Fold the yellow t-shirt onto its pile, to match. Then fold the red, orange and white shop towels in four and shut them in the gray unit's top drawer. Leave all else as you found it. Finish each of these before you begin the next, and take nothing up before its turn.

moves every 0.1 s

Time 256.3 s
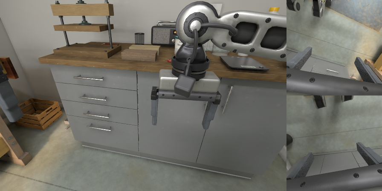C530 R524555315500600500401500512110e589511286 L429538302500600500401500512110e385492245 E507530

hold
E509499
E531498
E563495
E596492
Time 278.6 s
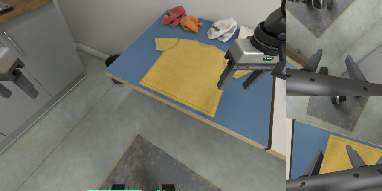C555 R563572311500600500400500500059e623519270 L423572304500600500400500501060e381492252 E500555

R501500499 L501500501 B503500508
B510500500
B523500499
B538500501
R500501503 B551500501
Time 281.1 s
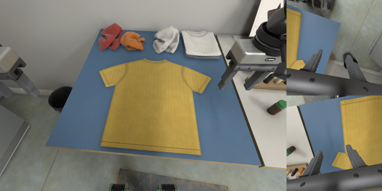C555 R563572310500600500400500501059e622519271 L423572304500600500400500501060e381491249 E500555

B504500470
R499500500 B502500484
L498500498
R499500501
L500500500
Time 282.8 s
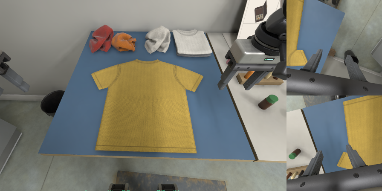C555 R563572310500600500400500501059e623519270 L414572308506600506401506486060e377498245 E500555

L480506509503489495500e491524487
L481509509503489494500e490530486
L483513510503490493500e491535489
L487517511502491493500e493537494
L492520513501492492500e495539499
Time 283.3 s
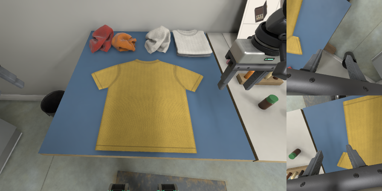C555 R563572310500600500400500501059e623519270 L405579314517598512407520469060e372514239 E500555

L498523514500493492500e499540505
L505525517499495492500e500541512
L512526519499498492500e504540518
L520524524499501493500e508538527
L526524525498503495500e511534531
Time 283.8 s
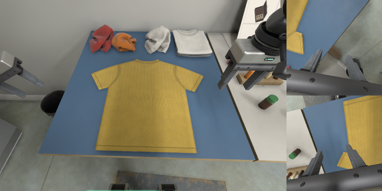C555 R563572310500600500400500501059e623520270 L411592324530595511412532464060e373536247 E500555

L531520527498505497500e514527536
L535516527499507499500e516521538
L536511528499508501500e519515541
L536507528500509503500e521509542
L535503528500510505500e523502542
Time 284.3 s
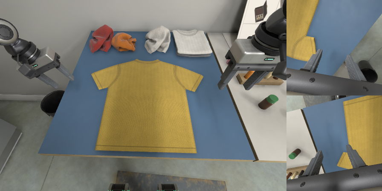C555 R563572310500600500400500501059e623519270 L430599338530595504408530476060e383546268 E500555

L533499526501510507500e524497540
L530495525502509508500e524493537
L525493523503509509500e523490533
L521491522503508510500e522486530
L518489520503507510500e521484526
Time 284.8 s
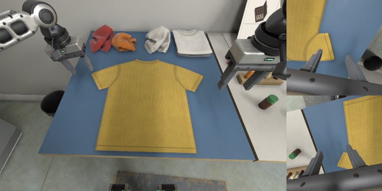C555 R563572310500600500400500501059e623519270 L444595351515599504401515493060e395542287 E500555

L514488518503506510500e519485521
L511489515503505509500e516484517
L508490512503504507500e513488513
L506491510503503505500e510489510
L504494507502502504500
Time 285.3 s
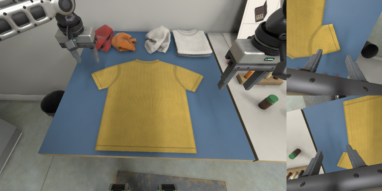C555 R563572310500600500400500501059e623519270 L449590358501600508400501501060e404535296 E500555

L502497504
hold
hold
R497501499 L500500500500500500497
R483504496 L500502501
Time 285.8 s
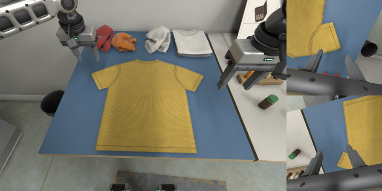C555 R562572310500600500400500501059e623519270 L449589359500600509400500502057e405534297 E500555

R467507492500500500497 L500503502
R458509490 L500505503
R457509489 L499505503
R458509489 L500505503
R459509489e470499531 L500504502500500500496
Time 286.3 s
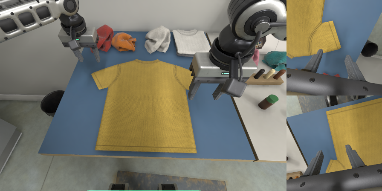C555 R540577305500600500400500501056e612520286 L449592360500600508400500502054e406535297 E500555

R458509489500500500495e467499531 L500504503
R458508490500500500494e465500529 L500504503
R458509490 L500505503
R458508490 L500504503500500500496
R458508489500500501500 L500503503
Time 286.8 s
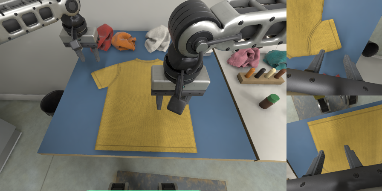C555 R518580299501600500400501501050e592520301 L449593362500600508400500501049e407535298 E500555

R458509489500500501496 L500505502
R459509489 L500505503
R458509490 L500504503501501500496
R458509490 L500504503
R459510490500500500497 L500505502500500500500
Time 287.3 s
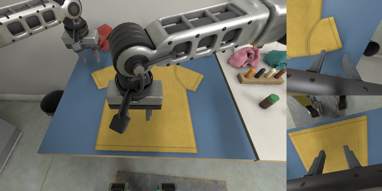C555 R495585293500600500400500501043e568523309 L449595363500600509400500502045e408536298 E500555

R464515490 L500508502
R469521491 L501511502
R471524493 L500513502
R471525493 L500513501500500500496
R470525493 L500513501e503502500
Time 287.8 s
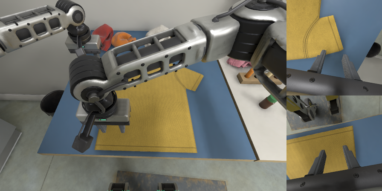C555 R479597289501600499400501501043e549530309 L449602364500600509400500502041e410539299 E500555

R471525492501500501497 L500513501
R471524492 L500513501
R473523493 L500513501
R483514496 L500508501
R494505499
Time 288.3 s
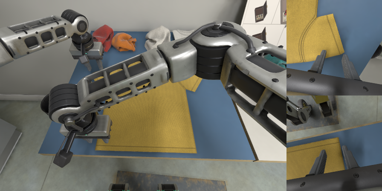C555 R466608286500600500400500502040e535538305 L449608364500600509400500502041e412542299 E500555

hold
hold
R500504499500500499500 L500504500
R500508497 L501509499499500500500
R501511497499500499500 L502511498498500501500
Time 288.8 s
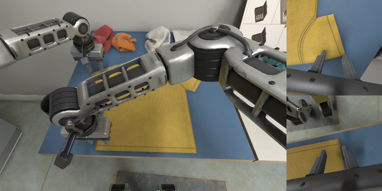C555 R466611285501600500400501502040e534539304 L449611364500600508400500502041e412543299 E500555

R501510497499500499500 L502510498498500501500
R501510497500500498500 L502511498498500500500
R500510497 L501511498
R500506499500500499500
hold
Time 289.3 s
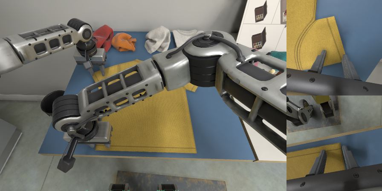C555 R467615284503600500400503502040e532542303 L450615363500600506400500502041e414545299 E500555

R500500500 L500500500
L500500500
hold
R500501500 L500501500
R500502500
L500501500
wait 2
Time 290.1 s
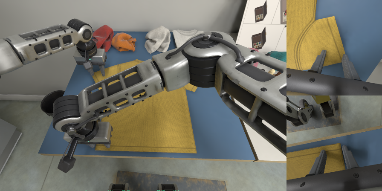C555 R467616284503600500400503502040e532542303 L450615363500600506400500502041e414545299 E500555

R500501500 L500502500
R500502500
hold
L500501500500500500497
hold
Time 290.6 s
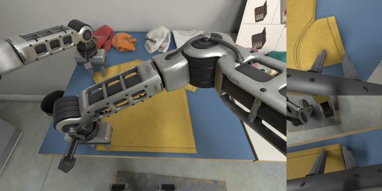C555 R467616284503600500400503502040e532542303 L450616363500600506400500502038e415546299 E500555

hold
L500500500
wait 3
R500501500 L500501500500500500503
R500502500 L500502500
hold
L500501500500500500497
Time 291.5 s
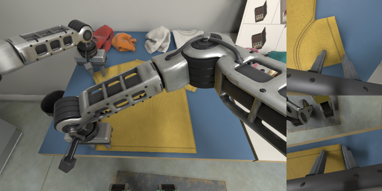C555 R467617284503600500400503502040e532542303 L450616363500600506400500502041e415546300 E500555

hold
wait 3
R500501500 L500502500
R500502500 L500503500
L500503500500500500503
hold
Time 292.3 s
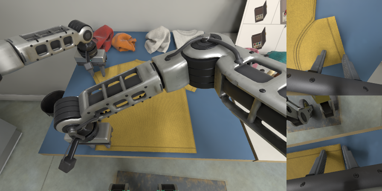C555 R467617284504600500400504502040e532542303 L450616364500600506400500502041e415546300 E500555

hold
L500503500499500500497
hold
L500503500500500500500
hold
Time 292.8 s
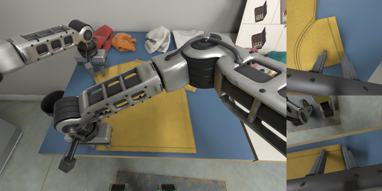C555 R467617284504600500400504502040e532542303 L450616364500600505400500502038e415546300 E500555

hold
R502502500500500500492 L501503500500500500495
R503502500500500500490 L502503499500500500490
R504502500500501500493 L503503499
R504502500500501500490 L504503500500500500492
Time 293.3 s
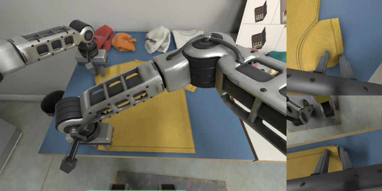C555 R468617284504600500400504502020e532542303 L451616364500600506400500502020e415546300 E500555

R504502500 L504503500
R504502501500500501495 L504503500500500500495
R504502501 L504503499
R504502501500500500492 L504503499499500500492
R505502501500500499492 L504503499499500500492
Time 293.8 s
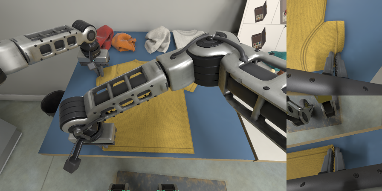C555 R469617284503600500400503502005e534542304 L453616364499600505400499502005e417546300 E500555

R505503500 L505503500500500499495
R505502500500500500500
L503503499
hold
hold
hold
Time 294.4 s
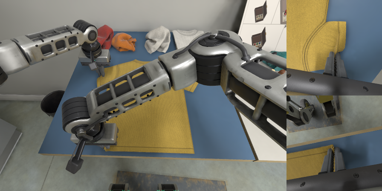C555 R471616284503600500400503502005e535542304 L454616364500600506400500501003e417546301 E500555

R501497501500500502500 L502489500501500502500
R501491501500500505500 L504475500503500503500
R502488501500500507495 L508468500505500503500e494482503
R503489500500500507500 L511470499505500503500
R505491500500500506500 L515472500504500504500
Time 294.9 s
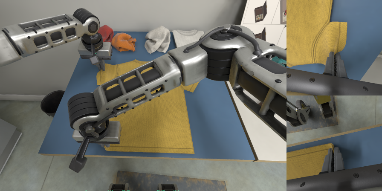C555 R472613284495600500400495502003e541540306 L457605363496599512400495501003e415540301 E500555

R506491500500500506500 L519475500504499504500
R507492500500500506500 L524477500504499504500
R508493500500500506500 L526480500504500503500
R509495500500500506500 L528483500504500503500
R509495500500500507500 L530487500504499503500
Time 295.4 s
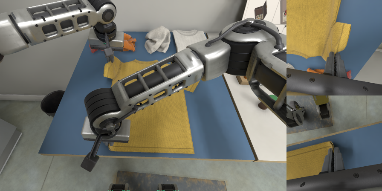C555 R476608284484599500401484502003e551539308 L470593363489598519401489500003e422536305 E500555

R510496500500500507500 L532491499504499504500
R510497500500500506500 L533494499505500504500
R510500499500500506500 L533498499505500504500
R510501499500500506500 L532502500505499503500e530498506
R510501500500500506500 L532506500504499503500e531499504
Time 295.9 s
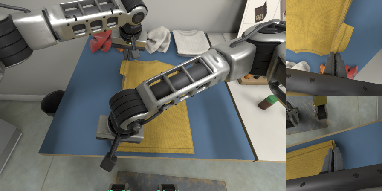C555 R481607284472596500404472502003e562539308 L487591363482595527402482497003e437534309 E500555

R509501500500500506500 L529507500504499503500
R506501500500500504500 L518505499
R502501500
L500501500
hold
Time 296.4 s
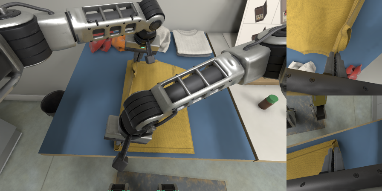C555 R483607284467594500406467502003e568540307 L495593362480593530402480495003e445535309 E500555

hold
hold
hold
hold
hold
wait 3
